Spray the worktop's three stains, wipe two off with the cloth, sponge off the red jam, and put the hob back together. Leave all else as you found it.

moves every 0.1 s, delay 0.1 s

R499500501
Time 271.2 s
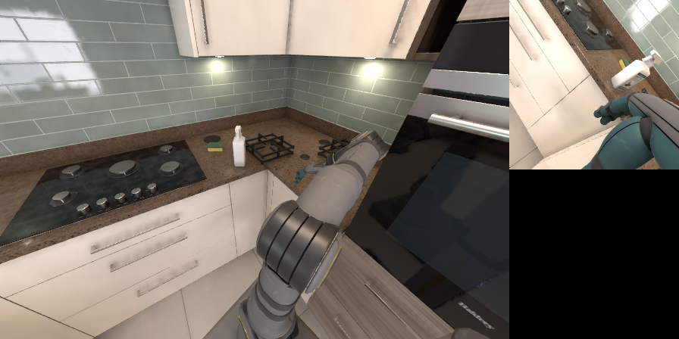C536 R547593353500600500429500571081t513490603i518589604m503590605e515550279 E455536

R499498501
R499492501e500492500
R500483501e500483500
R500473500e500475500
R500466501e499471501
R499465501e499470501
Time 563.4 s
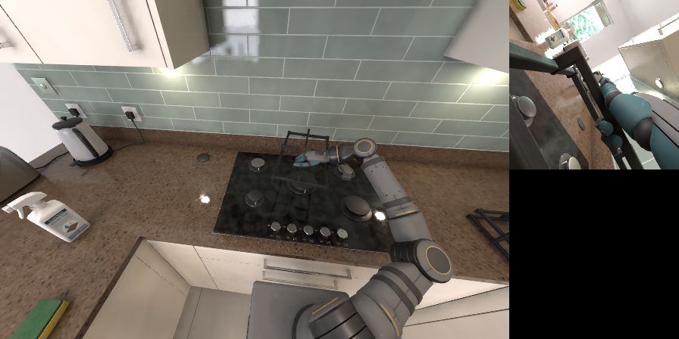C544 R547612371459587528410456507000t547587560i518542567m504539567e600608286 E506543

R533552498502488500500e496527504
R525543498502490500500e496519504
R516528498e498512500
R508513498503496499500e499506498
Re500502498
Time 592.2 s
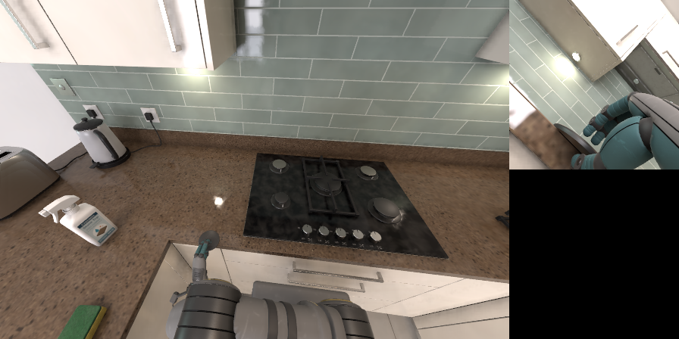C543 R459651312511536593504407536021t513521605i518554605m503554605e485585257 E506543

Rt500505500i500494500m500495500
Rt500505500i500494500m500495500
Rt500505500i500494500m500495500
Rt500500499i500494500m500495500
R501498501t500503499i499497499m500499500
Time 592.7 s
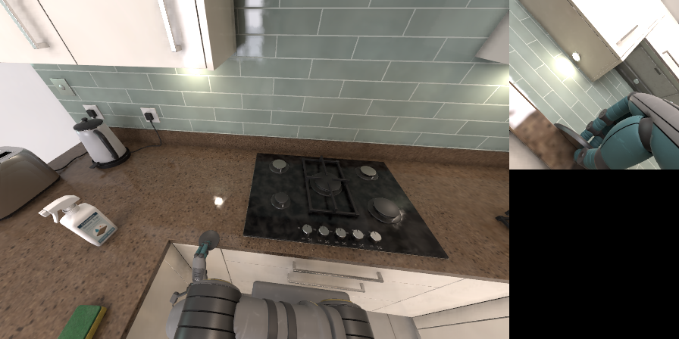C543 R459651312511536593504407536008t513526605i518547606m503547606e485585257 E506543

R501492502t501513496i499493496m500498498e503493494
R501483504t502522492i499488494m500495496e506486489
R502473506498500501500t503527489i499485493m500493496e512475486
R502466507495500501500t503524490i498485493e519466490
R502459508490500502500i499484493
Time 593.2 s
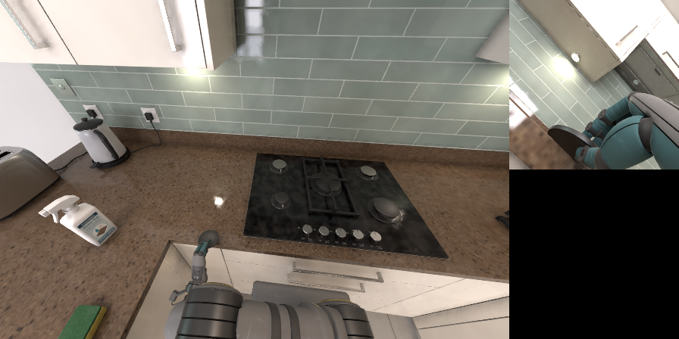C543 R459647312510536593504407536003t513530604i517545605m503545605e486582255 E506543

R502453508485500502500t502521491i500482491
R502451508482500502500t502520491m501493496
R502453507482500502500
R502466505487500502500t502521491i498484492
hold
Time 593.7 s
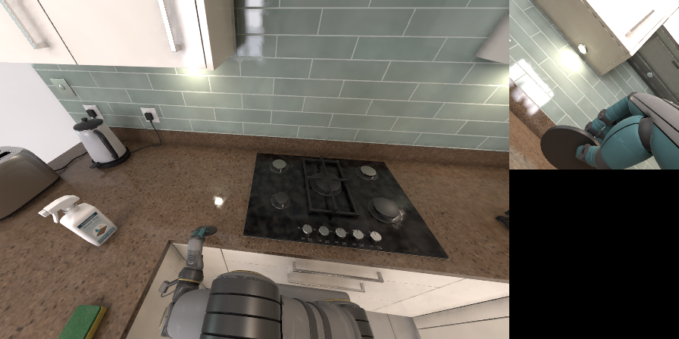C543 R459631315509553584506415552003t513530604i519545605m503546605e500564255 E506543

hold
hold
hold
hold
R511499515499502500500
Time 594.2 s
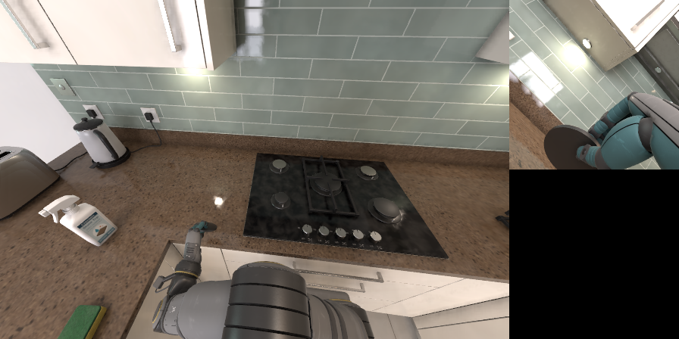C543 R459626315509558581507419558002t512530604i515545605m503545604e505560256 E506543

R521499530498505500500
R533499548496509501500
R541499558495511501500
R545499563495513501500
R546499565495513501500
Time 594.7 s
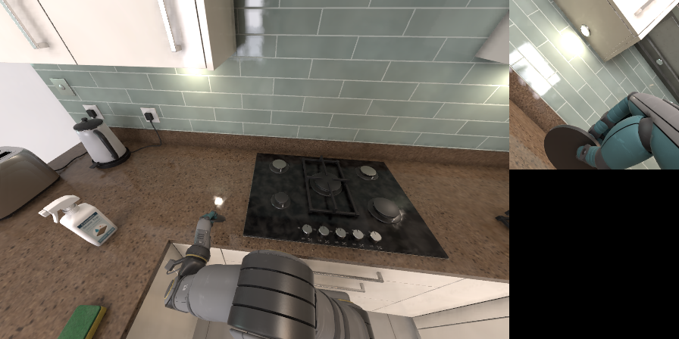C543 R467626327514561578511421560002t512530604i515545605m503545604e508558259 E506543

R547499566495513502500
R547499566496513502500t501521491i502483492m501494497
R547498566496513502500
R547499566496513502500
R547498566496513502500
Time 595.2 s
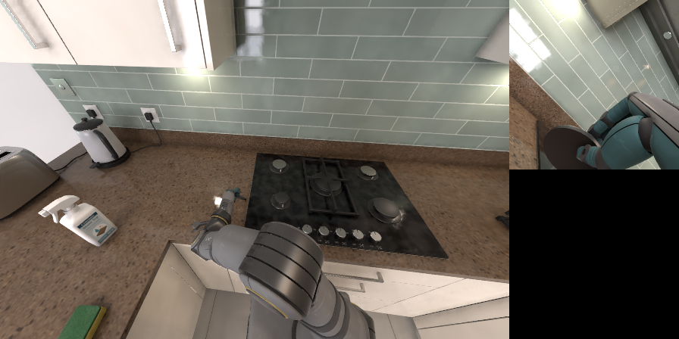C543 R484627351526566571523425562002t512530604i516545605m503545604e510558268 E506543

R547499566495513502500
R547499566496513502500
R547499566496513503500
R547499567496512503500
R547498567496512503500
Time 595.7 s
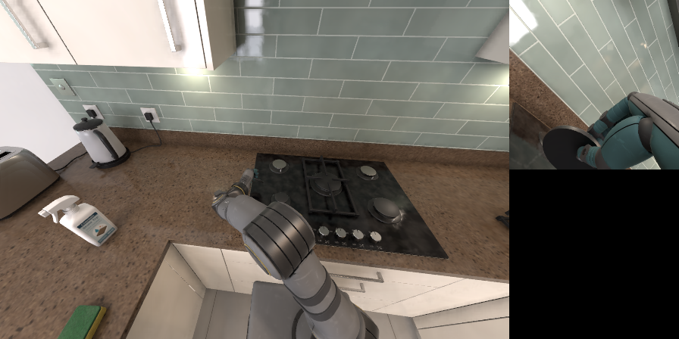C543 R503627379537571560537430560002t512530604i516545605m503545604e510564282 E506543

R547499567496512503500
R546499565496512503500
R542499559497511503500
R536499550498509503500
R525499534499506502500
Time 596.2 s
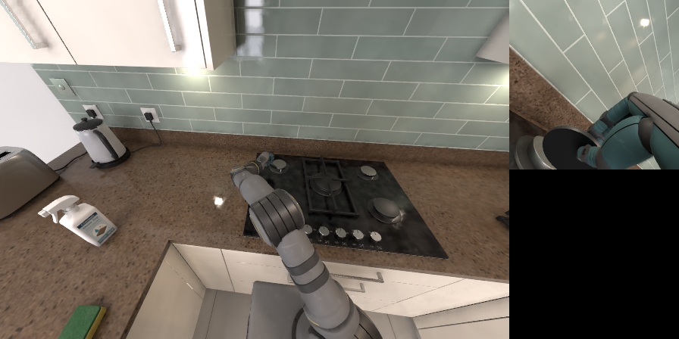C543 R519627401543575550548434557002t512530604i516545605m503545604e512573295 E506543

hold
hold
hold
hold
hold
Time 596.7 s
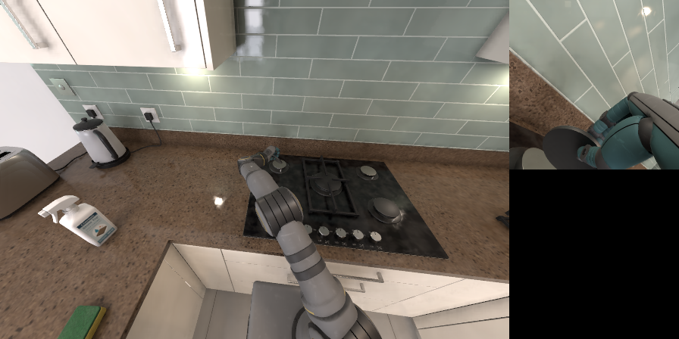C543 R525627409544576547552435555002t512530604i516545605m503545604e515579301 E506543

R500506500t501519493i501485493m501495498
R500513500t500515494i501487494m500496498
R500520500t500513495i502488495
R500522500t501512496i502489495m500497498
R500522500t501511497i499493498
R501523500t502511497i499496498m501496498
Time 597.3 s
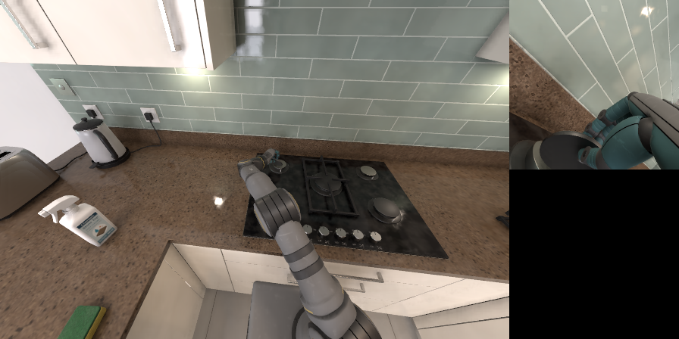C543 R525631409544576547552435555003t510529604i519543605m503546605e514582302 E506543

R501524500t503511497i499497499m500497499
R501525500m500498500
R501525500
R501526500t501512496
R501521501
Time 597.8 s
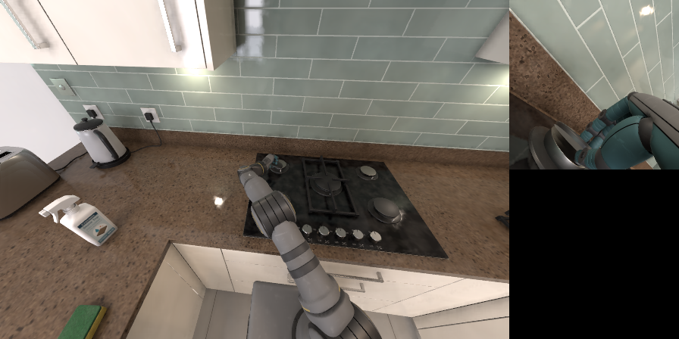C543 R524639410545575548552434555009t512526605i518547606m503548605e512586304 E506543

hold
R502509501
R502506501498500502500
hold
Rt503518496i499492497
Rt502513497i499494498m500494498
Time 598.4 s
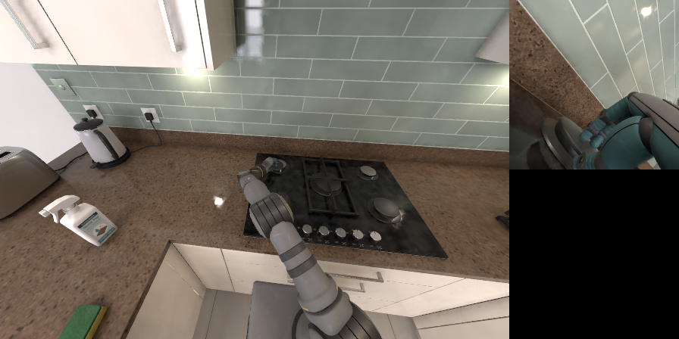C543 R524643410545575548552434555017t511521606i518548606m503551606e511588305 E506543

Rt501505499i500498499m500498499
Rt500499500i500501500m500501500
Rt500498500i500501500m500501500
Rt500498500i500501500m500502500
Rt500497500i500502500m500502500
Rt500496499i500506499m500505500
Rt501500499i499508498
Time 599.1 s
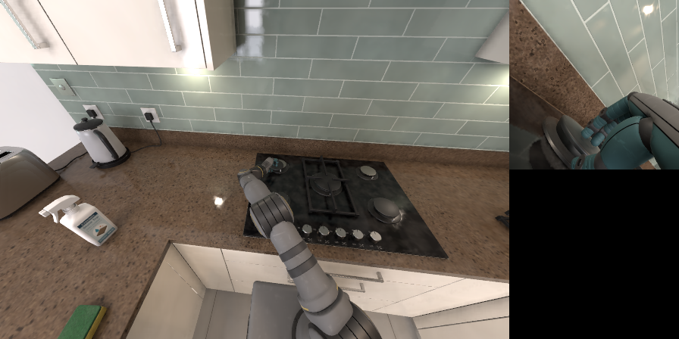C543 R524644410544576548552435555023t511518606i519553607m503555606e512588305 E506543

Rt501503499m501503499
Rt501504500
Rt501504500i499500500
Ri500498501m500499500
Rm500498500
Ri500498500m500497500
Ri500498500
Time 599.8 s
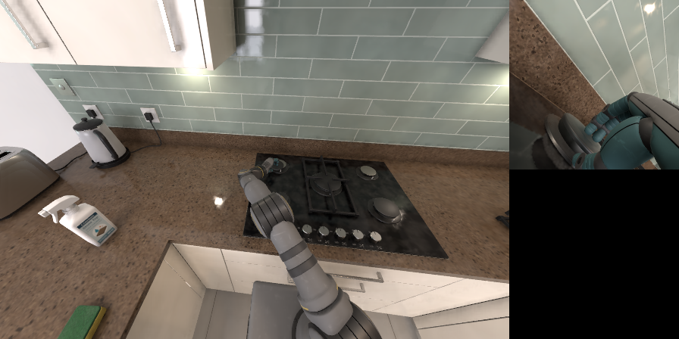C543 R524644410544576547552435556024t513522605i518558606m504559605e512589305 E506543

Rm500497500
Rm500496500
R500501500
R495501497i500498499m500496499
R489501495
R487495494
R490490496m500495499
R499488501i500501500m500496499
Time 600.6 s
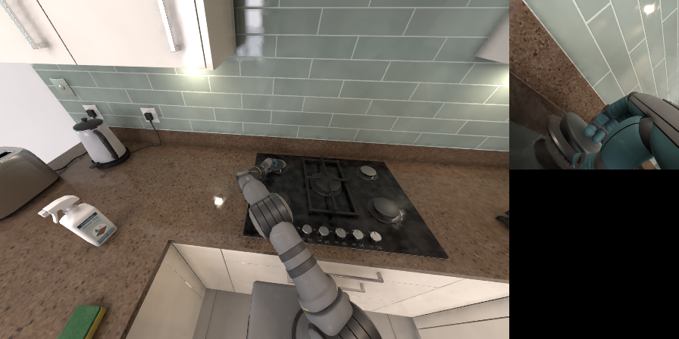C543 R522644408544576547552436556022t513522605i517556605m503557605e511588304 E506543

R507490505m500501500
R512494509
R515497511
R515499512
R515499512m500501500
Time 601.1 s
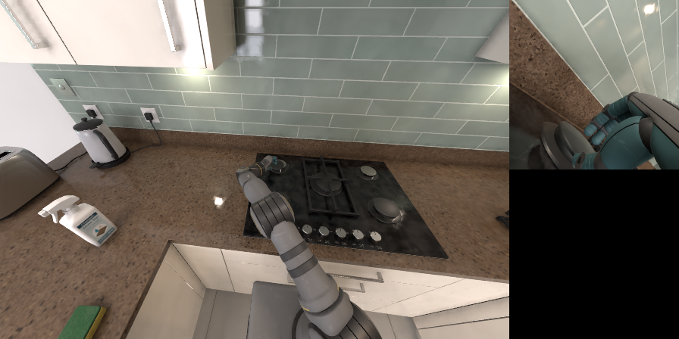C543 R523641410544577547553436556022t513522605i518556605m503556605e512587304 E506543

R512499508
R506498504
R498492496
R491483489
R488474486
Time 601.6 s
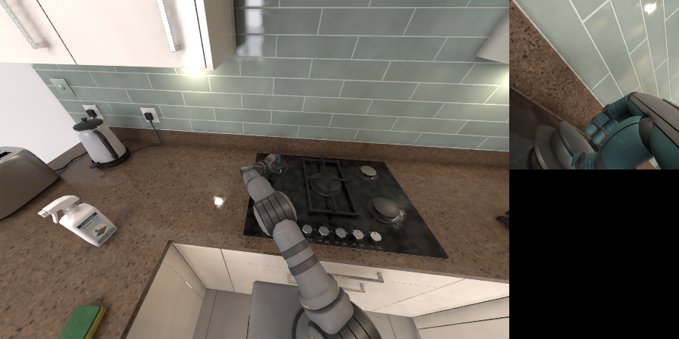C543 R527641413544577547553436556023t513522605i518557605m503557605e514588306 E506543

R489469487
R493475492
hold
hold
R501498499
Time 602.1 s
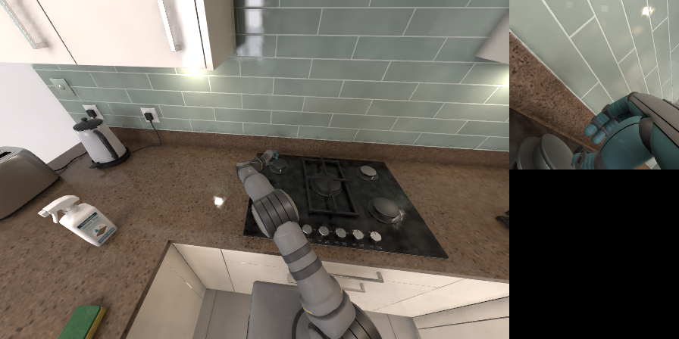C543 R523631409544577547553436556023t513522605i518557605m503557605e513582301 E506543

hold
hold
E502500
E516500
E541500
E574500
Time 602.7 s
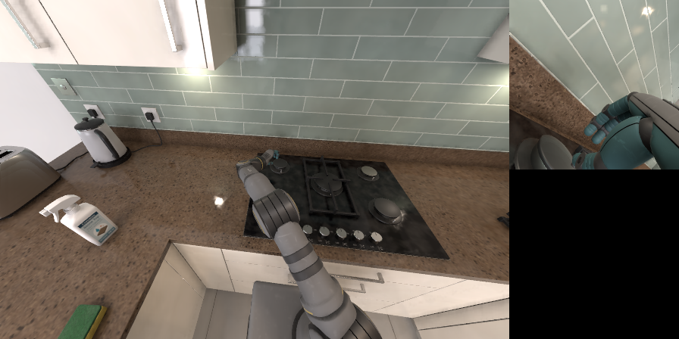C543 R525631408545577546553436555023t513522605i518557605m503557605e514581301 E507543

E607500
E634500
E652500
E658500
E653500
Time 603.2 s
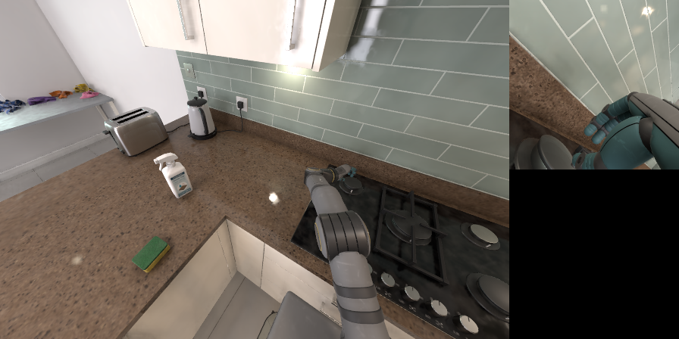C543 R614631371562577517574436520023t513522605i518557605m503557605e550581284 E538543

E637500
E611500
E577500
hold
hold
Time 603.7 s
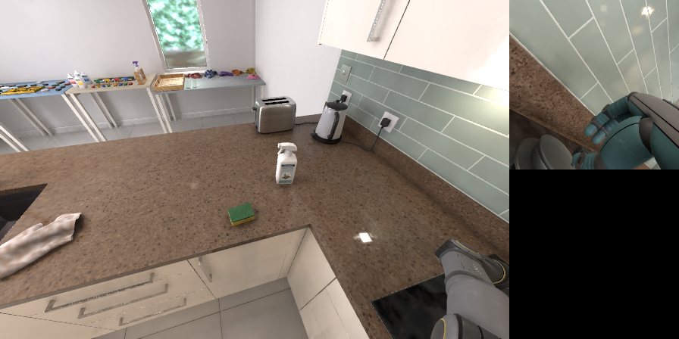C544 R681631263558577473569436467023t513522605i518557605m503557605e576581239 E578543

hold
hold
hold
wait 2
R486498506501495502500t500495499i500505500m500505500
R470498512501489503500t500489499i500511500m500511500
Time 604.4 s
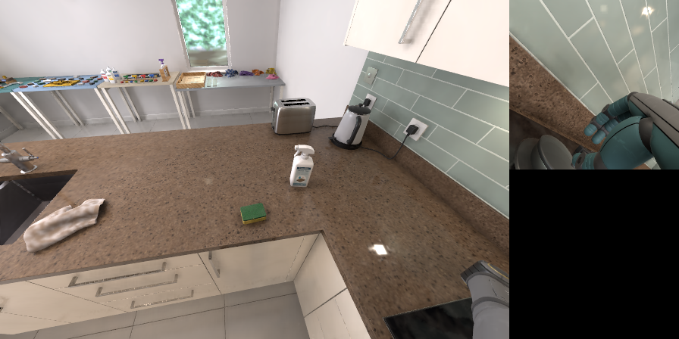C544 R682631256557577470568436465023t513522605i518557605m503557605e576581236 E581543

R452497520502483505500t500485500i500515500m500515500
R441497524502479506500t500482500i500517500m500517500
R435497527502477507500t500482500i500518500m500518500
R433497527502476508500t500486500i500513500m500514500
R432498528502475508500m500508500
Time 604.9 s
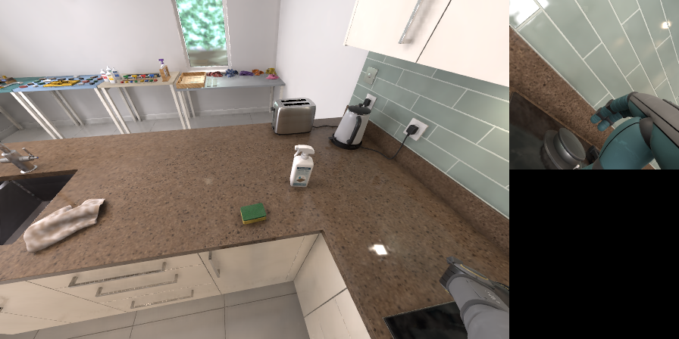C544 R663630265557581486578441481070t513499605i518581605m503581605e564568233 E581543

R432498528501475509500
R432498529501475509500i500501500
R433497529500475508500
R434497529499475508500
R434497529499475508500
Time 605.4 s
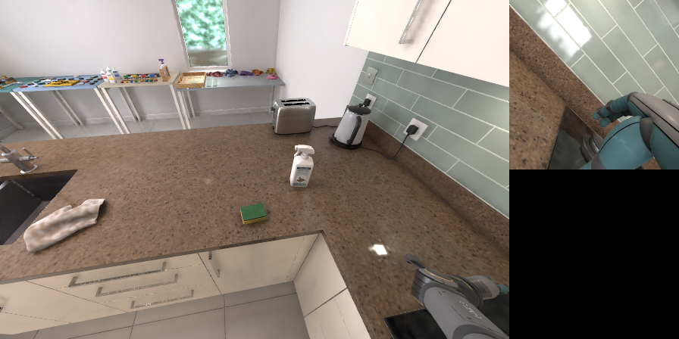C544 R637630277550586505586450508080t512493604i518586605m503586605e552556223 E581543

R434497529498475508500
R434497529498475508500
R433497530497475508500
R434497530497475507500
R434497530497475507500
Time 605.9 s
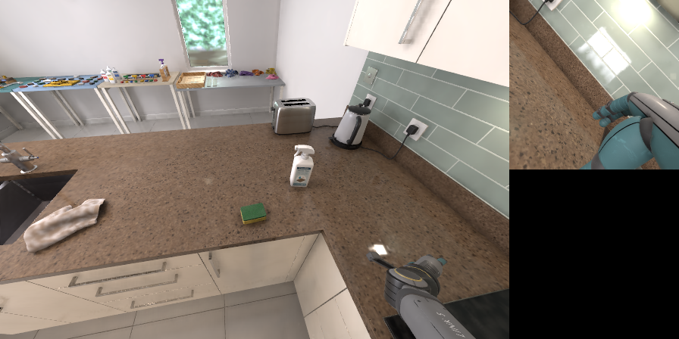C543 R609629290536592517582460540080t512493604i518586605m503586605e544550211 E581543

R434497530496475507500
R434497530496475507500
R434497530495474507500
R434497530495474506500
R434497531495474506500
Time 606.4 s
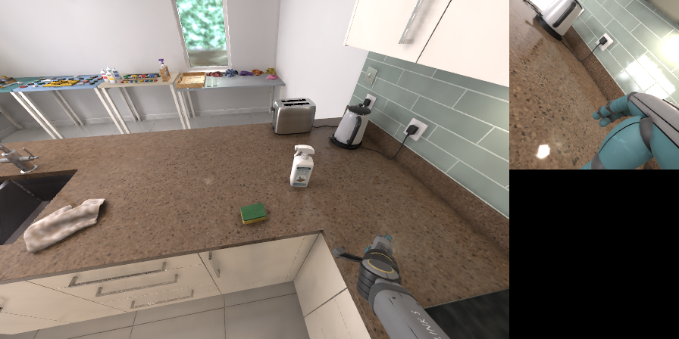C543 R583628302522595521567469568080t512493604i518586605m503586605e541548208 E581543

R434497531495475505500
R434497531494475505500
R434497531494475504500
R434496532494475504500
R434497532494475504500
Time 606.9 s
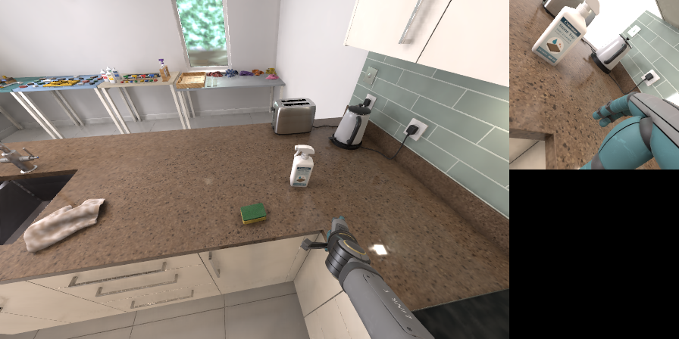C543 R559627312511598519546478586080t512493604i518586605m503586605e540549210 E581543

R434496532493475503500
R433497531493474503500
R433497531493474502500
R433497531493474502500
R433497531493474501500
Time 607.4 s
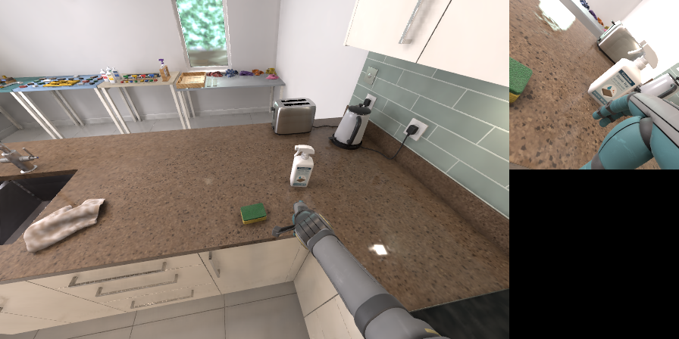C544 R533627325503599511515488598080t512493604i518586605m503586605e542552220 E581543

R433497531493475501500
R435497531493475501500
R441497528494478500500
R450498523495481500500
R467498515497487500500
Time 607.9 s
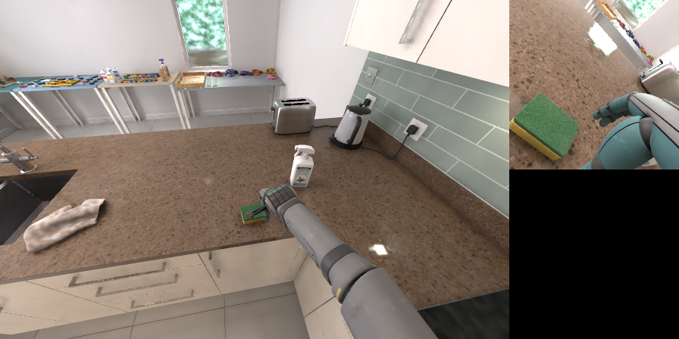C544 R506626337500600501481499598080t512493604i518586605m503586605e542565238 E581543

hold
hold
hold
hold
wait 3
R501498500
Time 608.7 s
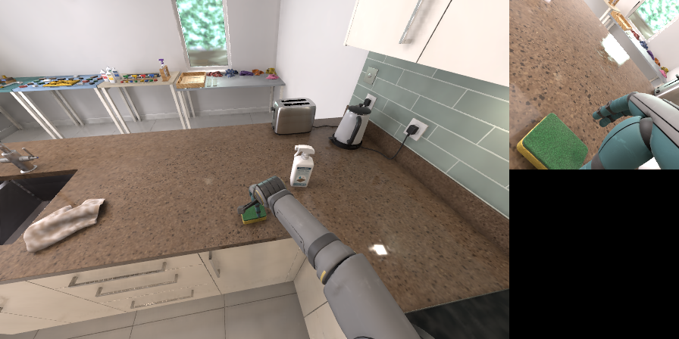C544 R502626339500600500475500597080t512493604i518586605m503586605e541569242 E581543

hold
hold
hold
R500511502
R498524504
R497536507500499500500
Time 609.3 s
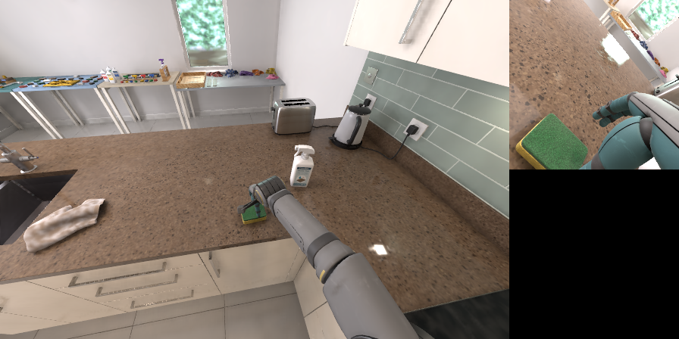C544 R501627339500600500475500597080t512493604i518586605m503586605e541569242 E581543

R496540507
R497538507
R498533505
R499529504
R499524503
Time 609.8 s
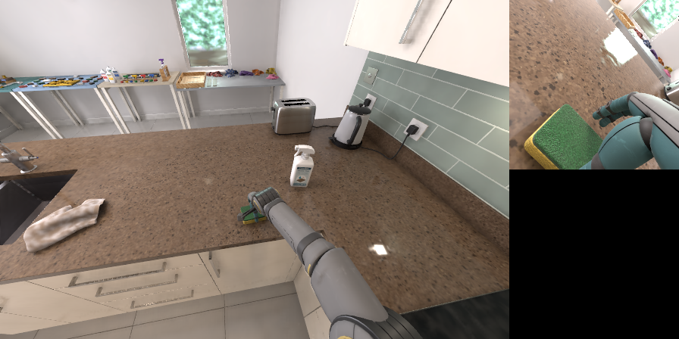C544 R500641342500600500474500597080t512493604i518586605m503586605e539575247 E581543

R500517502
R501509501
hold
hold
hold
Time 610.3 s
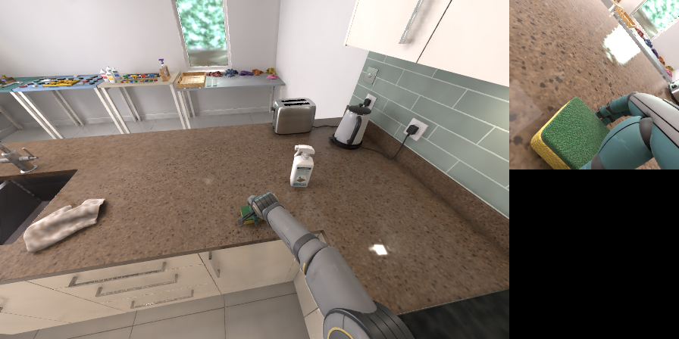C544 R500646343500600500474500597080t512493604i518586605m503586605e539578249 E581543

Rt500503500i500496500m500498500
Rt500508500i500491500m500492500
Rt500512500i500488500m500488500
Rt500511500i500488500m500488500
Rt500511500i500488500m500488500
Rt500511500i500488500m500488500
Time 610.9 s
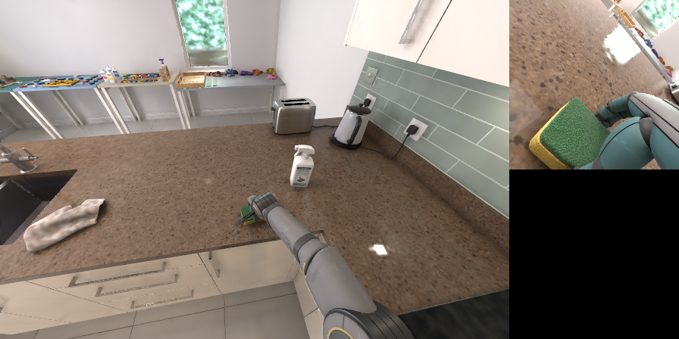C544 R500646343500600500474500597057t513504605i518573605m503574606e539578249 E581543

Rt500499500i500495500m500493500
Rt500498500i500495500m500494500
Rt500506500m500497499
Rt501525498i500486498m500492498
Rt503539492i499478494m500488496
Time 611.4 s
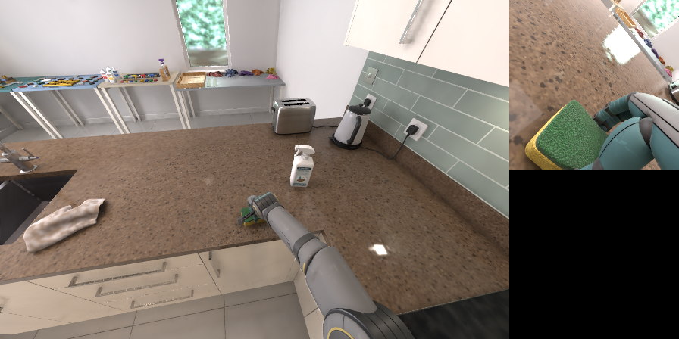C544 R500646343500600500474500597050t513504605i518566606m503567606e539578249 E581543

Rt503541488i499475492m500485496
R501498499t503535487i500477492m500484496
R501488498t502523492i500483495m501487498
R502475497t501514496i500488497m501491499
R503459493t500508498i499492499m500493499
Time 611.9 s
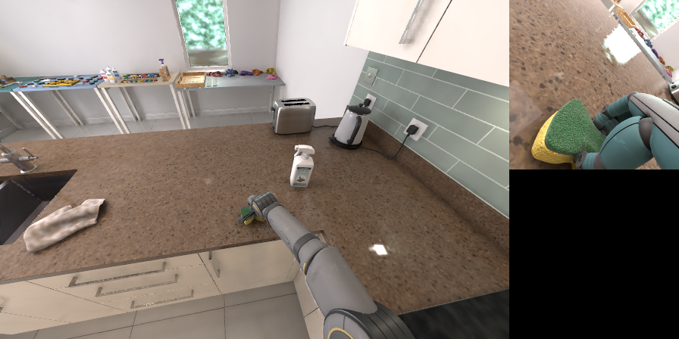C544 R500645343500600500474500597019t513524603i517553604m504557605e539578248 E581543

R505450489t500507499i500492499m500493499
R506449487t500506499i500493499
R506455487t500506499i500494499m500494499
R505469490t500507499
R503482494t501507499i500495499
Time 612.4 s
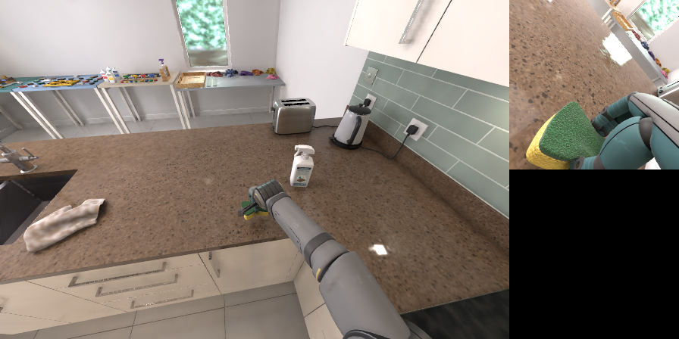C544 R501628340500600500474500597028t512516605i517555606m504556606e540570243 E581543

Ri500495499
Rt501508499i500496499m500495499
Rt500508499
hold
E499500
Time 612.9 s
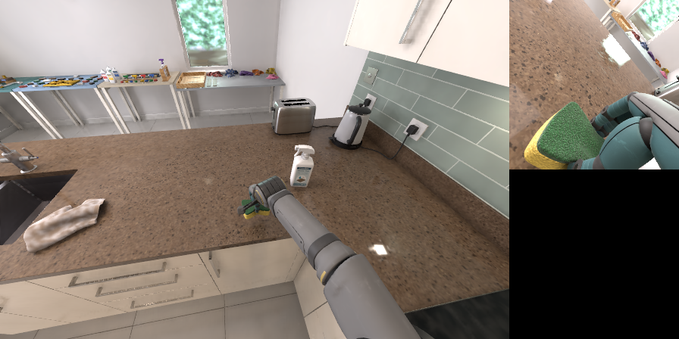C544 R501625339500600500474500597032t513512605i518556606m503557607e541569242 E581543

Rt500509499m500495498 E489500
E470500
E444500
E415500
E388500
E365500
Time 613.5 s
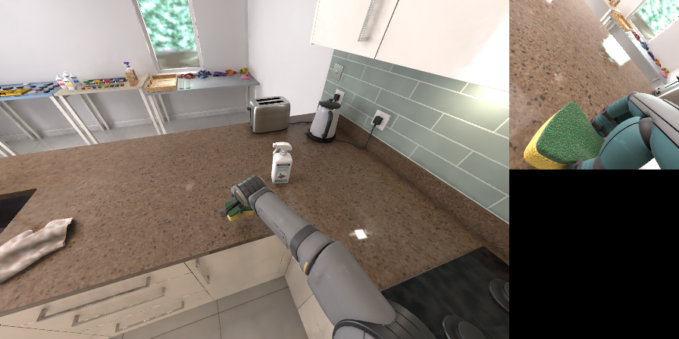C544 R481625337500600500457500590032t513512605i518556606m503557607e538569249 E570543

E346500
E331500
E322500
E319500
E321500
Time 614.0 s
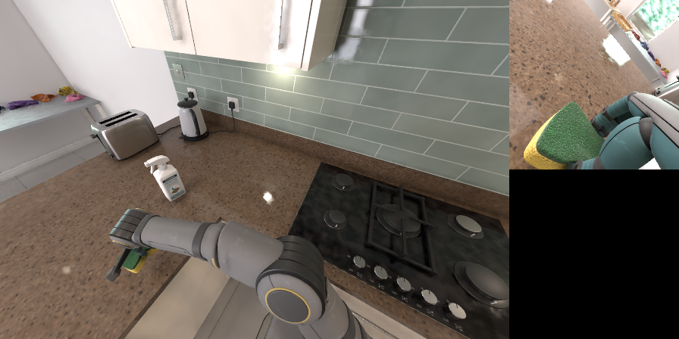C543 R404625281500600500403500524032t513512605i518556606m503557607e508569269 E519543

E329500
E342500
E361500
E384500
E410500
